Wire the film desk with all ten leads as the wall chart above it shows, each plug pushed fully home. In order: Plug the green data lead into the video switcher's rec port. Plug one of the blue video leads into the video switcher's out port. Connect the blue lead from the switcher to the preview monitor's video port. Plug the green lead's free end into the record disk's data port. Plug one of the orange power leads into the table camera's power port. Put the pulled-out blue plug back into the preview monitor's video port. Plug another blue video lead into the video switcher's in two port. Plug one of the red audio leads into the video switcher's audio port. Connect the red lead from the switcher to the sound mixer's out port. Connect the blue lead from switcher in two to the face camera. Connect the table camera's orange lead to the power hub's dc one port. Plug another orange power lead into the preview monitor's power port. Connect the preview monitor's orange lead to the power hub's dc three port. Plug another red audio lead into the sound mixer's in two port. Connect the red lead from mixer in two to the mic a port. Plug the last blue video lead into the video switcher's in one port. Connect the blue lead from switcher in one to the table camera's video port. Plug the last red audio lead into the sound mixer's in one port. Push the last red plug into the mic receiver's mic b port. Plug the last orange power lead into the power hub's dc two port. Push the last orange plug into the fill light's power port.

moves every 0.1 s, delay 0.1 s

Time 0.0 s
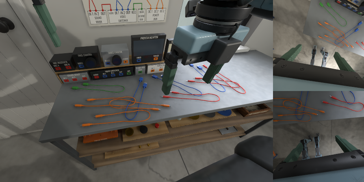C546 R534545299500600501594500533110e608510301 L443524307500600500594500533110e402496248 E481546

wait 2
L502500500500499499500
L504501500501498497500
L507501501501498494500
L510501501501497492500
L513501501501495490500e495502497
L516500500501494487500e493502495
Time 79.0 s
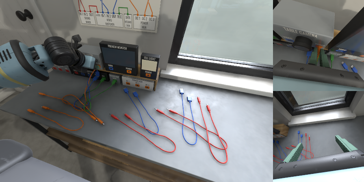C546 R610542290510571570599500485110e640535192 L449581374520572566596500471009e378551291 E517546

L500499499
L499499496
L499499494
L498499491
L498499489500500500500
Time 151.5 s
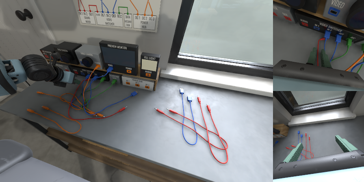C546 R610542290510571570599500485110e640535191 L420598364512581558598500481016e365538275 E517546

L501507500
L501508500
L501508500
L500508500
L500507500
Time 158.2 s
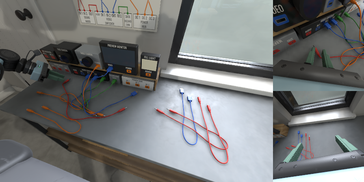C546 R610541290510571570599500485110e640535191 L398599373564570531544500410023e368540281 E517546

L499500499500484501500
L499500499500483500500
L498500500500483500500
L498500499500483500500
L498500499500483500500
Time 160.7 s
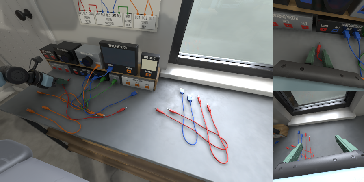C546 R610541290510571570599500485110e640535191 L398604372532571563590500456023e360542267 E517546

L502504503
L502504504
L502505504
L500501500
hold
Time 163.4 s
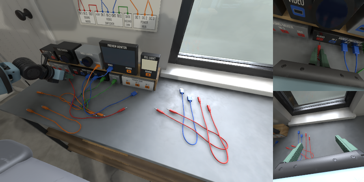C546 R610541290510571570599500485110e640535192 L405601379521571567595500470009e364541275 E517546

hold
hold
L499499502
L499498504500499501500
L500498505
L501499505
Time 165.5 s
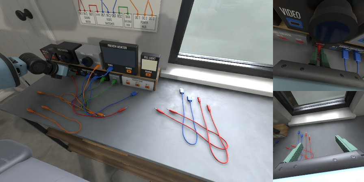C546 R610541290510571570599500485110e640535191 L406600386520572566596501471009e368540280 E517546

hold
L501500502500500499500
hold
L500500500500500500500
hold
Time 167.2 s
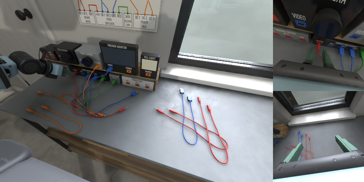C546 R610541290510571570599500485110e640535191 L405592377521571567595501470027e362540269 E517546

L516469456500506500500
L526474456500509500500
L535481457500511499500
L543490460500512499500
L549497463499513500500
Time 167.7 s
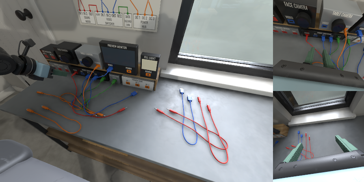C546 R610541290510571570599500485110e640535192 L420577352532571563589501454027e356541256 E517546

L552503467499514500500
L554507469500515500500
L554508470500515499500
L554508471500514499500
L554509471500514500500
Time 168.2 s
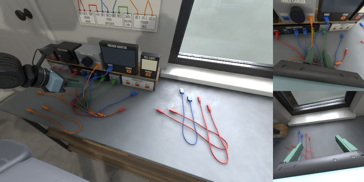C546 R610541290510571570599500485110e640535192 L446580337546571554575500434027e359540263 E517546

L553509471500514500500e514495532
L552512473500513499500e518493536
L551516476500513499500e523493539
L543523482500510500500
L533528490500507500500
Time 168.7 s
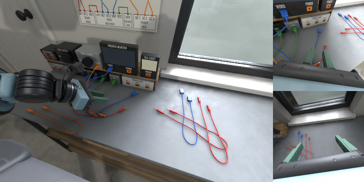C546 R610541289510571570599500485110e640535191 L476588322558570540556501417027e370537283 E517546

L522528497
L512524502
L505515502
hold
hold
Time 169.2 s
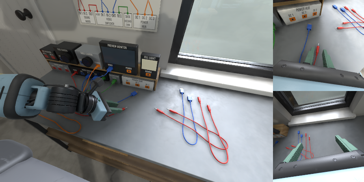C546 R610541290510571570599500485110e640535192 L483598322560570539554501416027e376541290 E517546

L500500500
L500502501
L500504501499501500500
L500505500
L500505500
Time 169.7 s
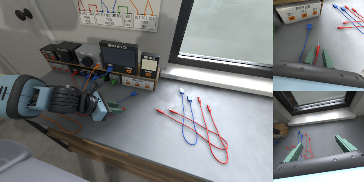C546 R610541289510571570599500485110e640535191 L483600322560571537553500415027e376542290 E517546

L501506500
L501505501
L501505501
L501505501
L502505501
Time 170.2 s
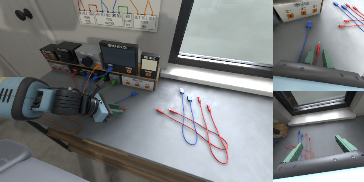C546 R610541289510571570599500485110e640535191 L483603322560571537553500415027e377543291 E517546

L503504502
L503504502
L503504502
L503503502
L500500500
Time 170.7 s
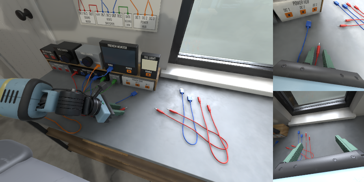C546 R610541290510571570599500485110e640535192 L484604323560571537553500415027e378544292 E517546

hold
hold
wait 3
L500500500500500500473
hold
hold
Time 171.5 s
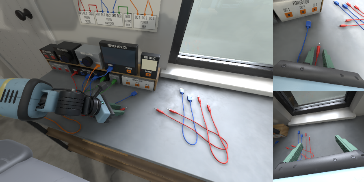C546 R610541289510571570599500485110e640535191 L484604323560571537553500415019e378544292 E517546

hold
L500499500
L498488499
L495474498
L488463500500498500500
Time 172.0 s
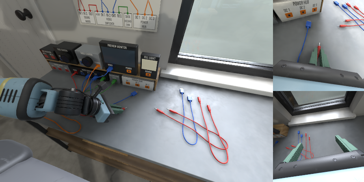C546 R610541289510571570599500485110e640535191 L484601322560571537553500415009e376542290 E517546

L479459503500497500500
L468463509500495500500
L458471516500492500500
L451482521500490500500
L449490523500489500500
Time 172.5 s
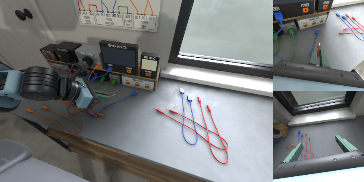C546 R610541289510571570599500485110e640535191 L464582329555571544563500422009e364538273 E517546

L448494525500489500500
L447495525500489501500
L447495524500489501500
L447495524500489500500
L447495525500488500500e495506480
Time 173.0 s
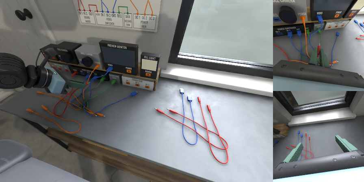C546 R610541289510571570599500485110e640535191 L439579340546571554576500435009e357541257 E517546

L447495525500488500500e496507485
L447495525500489500500e498505489
L447496526500489500500e500502493
L449502528500489501500
L451507530500489501500
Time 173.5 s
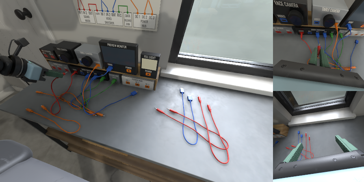C546 R610541289510571570599500485110e640535192 L410576354534571562588499452009e355542253 E517546

L456514533500490501500
L460520536500490500500
L470528537500492500500
L479534537501494500500
L490534533501496501500
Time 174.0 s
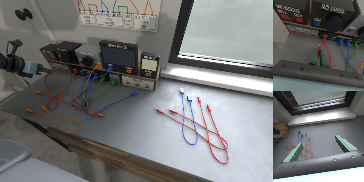C546 R610541289510571570599500485110e640535192 L389587373523571566595499467009e359541264 E517546

L499531527500497501500
L504524520500499500500
L505518513e508498517
L503510507
hold
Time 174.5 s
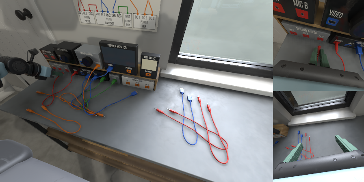C546 R610541289510571570599500485110e640535191 L388600384521571567596500470009e364540275 E517546

hold
hold
L500500500
L501499502
L501498504
L501499505
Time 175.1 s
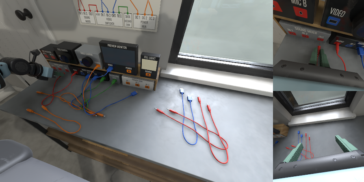C546 R610541289510571570599500485110e640535191 L389600385521571567596500470009e365540275 E517546

L502500506
L502500506
L502499505
L501499504
L502500505
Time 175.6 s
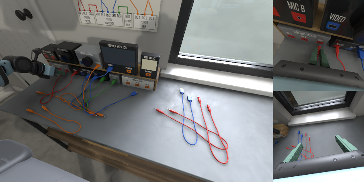C546 R610541289510571570599500485110e640535191 L389600388521571567596500471009e366540278 E517546

L502500505
L502500506
L502500507
L502500507
L503500508501499500500
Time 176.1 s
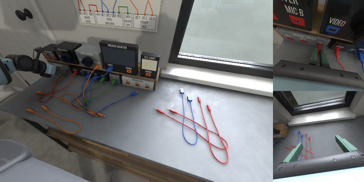C546 R610541290510571570599500485110e640535192 L390600390521572567595500470009e368540280 E517546

L503500509
L503500511
L503500511
L500501501500500500500
L500500501501500500500
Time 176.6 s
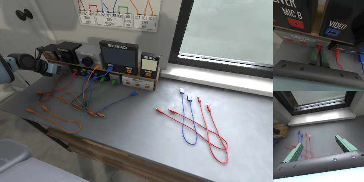C546 R610541290510571570599500485110e640535192 L390600392520572566596500471009e369540282 E517546

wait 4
L500500500500500500500
hold
hold
hold
L500500500500500500520
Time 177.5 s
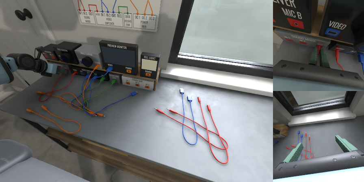C546 R610541289510571570599500485110e640535191 L390600391520572566596500471009e369540281 E517546

hold
hold
hold
hold
L498492493501500500500
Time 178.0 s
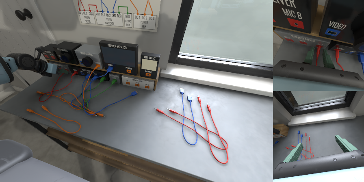C546 R610541289510571570599500485110e640535191 L390600391520572566596500471029e369540281 E517546

L495481483502500500500
L495469472
L497462464500501500500
L500458460500502500500
L503455457500503500500
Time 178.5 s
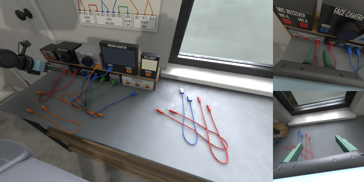C546 R610541290510571570599500485110e640535191 L389581373521571568595500469029e359540264 E517546

L506454456500504500500
L509454456499504500500
L510454456499504500500e495510474
L510455456499504500500
L514457457500505500500
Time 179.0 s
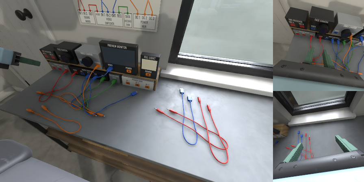C546 R610541289510571570599500485110e640535191 L393556349525571566593501463029e354544247 E517546

L522460458500507500500
L536475466499508500500
L551494478499510500500
L560511491499511499500
L561522501500511499500
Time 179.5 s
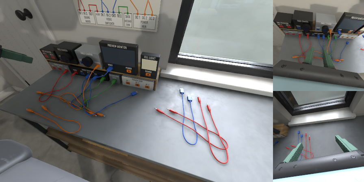C546 R610541289510571570599500485110e640535192 L417550337536571561586501449029e354543247 E517546

L560527505500510500500
L560527505500510500500
L560527505500510499500
L559527505500510499500
L559528506500510500500
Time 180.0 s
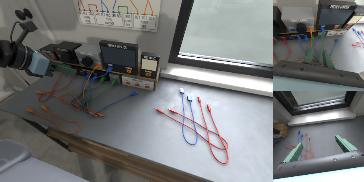C546 R610541289510571570599500485110e640535192 L449565340546571554575501434029e360538265 E517546

L559528506500509500500e524494547
L559527506500509499500e529495547
L559527505501510499500e534496546
L557530506501509500500
L555532507501508500500
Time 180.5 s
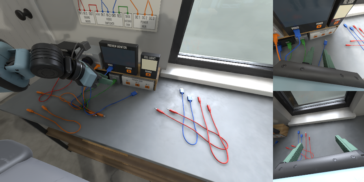C546 R610541289510571570599500485110e640535192 L478579343554570546564501423029e376536290 E517546

L547535507500507500500
L537537508500505500500
L524534508500503500500
L514528507
L507518505
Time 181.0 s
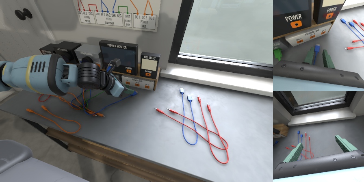C546 R610541289510571570599500485110e640535192 L496598346558570541557501418029e391543302 E517546

L503508502
hold
hold
L499500501500500500507
L500502501
L500504501499500500500
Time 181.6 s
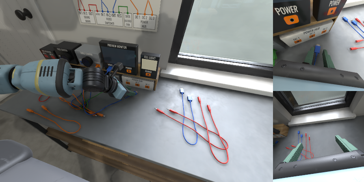C546 R610541289510571570599500485110e640535192 L496599347558570542557501418036e392545303 E517546

L501505501
L501505501e501498501
L501506501
L501505501
L501505501
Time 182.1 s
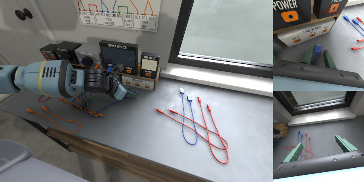C546 R610541289510571570599500485110e640535191 L497602347558571541557500418036e393545304 E517546

L501504501
L502504502
L503504502
L503504502
L503504502
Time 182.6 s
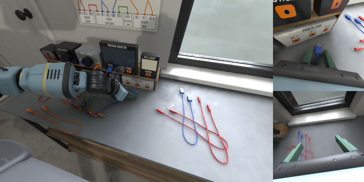C546 R610541289510571570599500485110e640535191 L498604348558571541557501418036e394546304 E517546

L503505503
L500500500
hold
hold
hold
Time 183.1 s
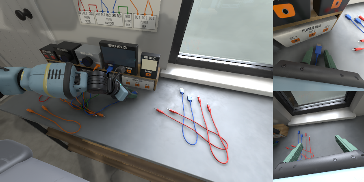C546 R610541289510571570599500485110e640535192 L498604348558571541557500418036e395546304 E517546

hold
hold
L499500499
L498500499
L498500499
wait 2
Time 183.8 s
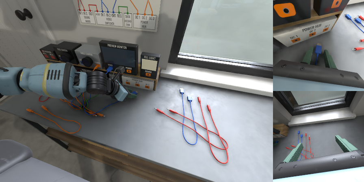C546 R610541289510571570599500485110e640535191 L497604348558571541557501418036e394547304 E517546

hold
L500500500499500499464
hold
L500500500500500500500
hold
L499493499
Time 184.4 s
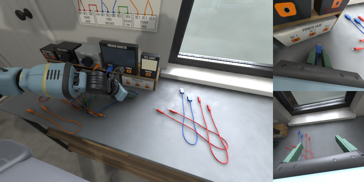C546 R610541289510571570599500485110e640535192 L497604348558570541557500418019e394547304 E517546

L497481498
L491468498
L484460497500498500500
L475459497500496500500
L464463497500495500500e471482477
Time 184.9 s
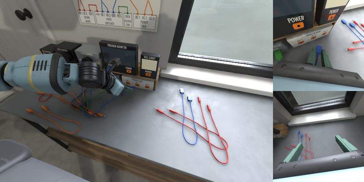C546 R610541289510571570599500485110e640535191 L492589347558570542559500419019e386539299 E517546

L455470499500494500500
L449478500500492500500
L447484501499491500500
L446486501499491501500
L445487501500491501500
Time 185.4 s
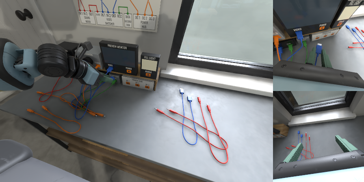C546 R610542290510571570599500485110e640535191 L463576346550571550571500429019e369537281 E517546

L445486501500491500500
L445486501500491500500
L445487501500491500500
L445487501500491500500
L445487501500490500500e489507467
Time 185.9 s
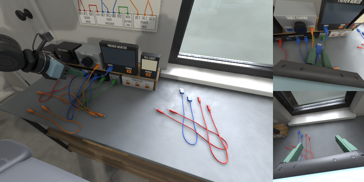C546 R610542290510571570599500485110e640535191 L433568347541570558582500442019e358539260 E517546

Re501502502 L444488503500490501500e492510471
L445490505500491501500e494507476
L447495512500491500500e497503484
L450503522500490500500e499501494
L457512531500491500500e502499507
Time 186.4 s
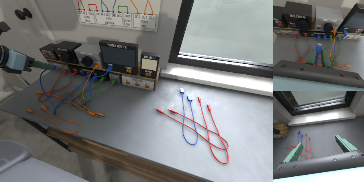C546 R610541289510571570599500485110e640535192 L404564352530571564591500458019e355541249 E517546

L466519538500492500500e504496517
L474524543500493501500e507495526
L481525545500494501500
L489523543500495500500
L496519539
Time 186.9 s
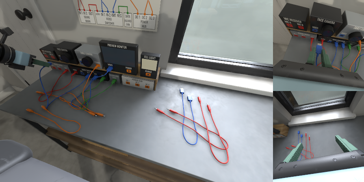C546 R610541289510571570599500485110e640535191 L390574372523571566595500468019e359539263 E517546

L502514531
L505510523501499501500
L505505514
L502502506e502497506
Le500496503
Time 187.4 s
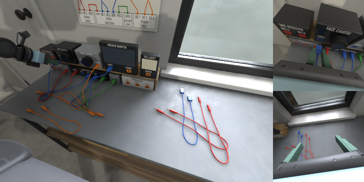C546 R610541289510571570599500485110e640534191 L391580385521571567595500470019e363539272 E517546

hold
L501501500
hold
L501499501500500499500
L501497502
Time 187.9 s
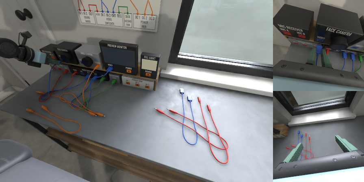C546 R610541289510571570599500485110e640535191 L391580385521571568595500470019e363538273 E517546

L501497503500499499500
L501498504
L501499505
L502500506
L502500505
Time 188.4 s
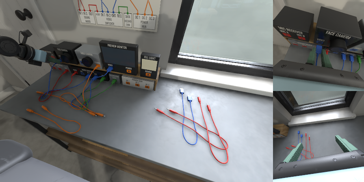C546 R610541289510571570599500485110e640535191 L392580387521570568596499471019e365538275 E517546

L501500505
L501501506
L502501507
L503501508
L503501509
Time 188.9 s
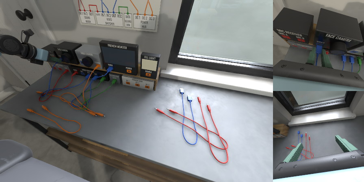C546 R610541290510571570599500485110e640535192 L392580389521571567596499471019e366538277 E517546

L504501510
L504501510
L500501501500500500500
L500501501501500500500
hold
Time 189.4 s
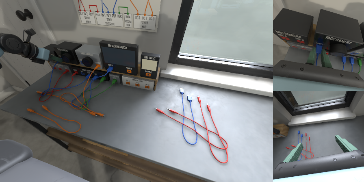C546 R610541289510571570599500485110e640535191 L392579390521571567596499471019e366538277 E517546

hold
hold
hold
L500500500
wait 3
L500500500500500500510
L500500500500500500508
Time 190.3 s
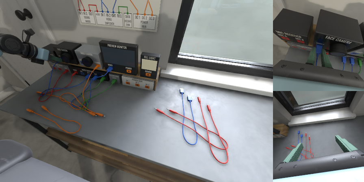C546 R610541289510571570599500485110e640535191 L392580390521571567596499471027e366538277 E517546

hold
hold
hold
L498492492501500500500
L494482482501499500500
L489475470500493500500
